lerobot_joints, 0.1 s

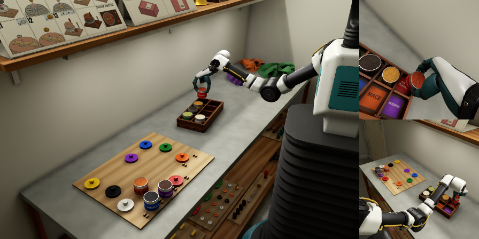R joints 43 14 73 12 -78 -1, 642 -345 119, 0 -1 -100, 100 -6 0, 47, tips 15 15 124, 24 77 126, 6 77 125, -10 42 56, -22 42 51. Torso joints 350. Base. Camera 150 1098 792, 35 -79 -50, -92 -39 -1
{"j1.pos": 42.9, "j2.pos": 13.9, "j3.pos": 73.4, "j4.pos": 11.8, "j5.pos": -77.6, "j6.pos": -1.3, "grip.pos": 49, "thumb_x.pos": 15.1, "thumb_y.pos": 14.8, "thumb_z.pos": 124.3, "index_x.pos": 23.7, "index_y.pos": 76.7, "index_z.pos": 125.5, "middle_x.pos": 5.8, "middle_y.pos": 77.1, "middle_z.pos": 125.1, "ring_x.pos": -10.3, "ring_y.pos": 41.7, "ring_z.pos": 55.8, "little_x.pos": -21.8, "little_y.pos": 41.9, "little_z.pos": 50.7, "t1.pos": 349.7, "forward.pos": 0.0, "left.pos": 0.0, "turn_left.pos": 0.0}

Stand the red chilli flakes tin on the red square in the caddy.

{"j1.pos": 39.8, "j2.pos": 13.4, "j3.pos": 72.4, "j4.pos": 11.5, "j5.pos": -73.8, "j6.pos": -0.7, "grip.pos": 34, "thumb_x.pos": 16.3, "thumb_y.pos": 29.1, "thumb_z.pos": 122.4, "index_x.pos": 22.8, "index_y.pos": 68.6, "index_z.pos": 124.5, "middle_x.pos": 5.8, "middle_y.pos": 69.7, "middle_z.pos": 123.4, "ring_x.pos": -10.0, "ring_y.pos": 41.6, "ring_z.pos": 56.4, "little_x.pos": -21.4, "little_y.pos": 41.9, "little_z.pos": 51.1, "t1.pos": 349.6, "forward.pos": -0.1, "left.pos": 0.0, "turn_left.pos": 0.0}
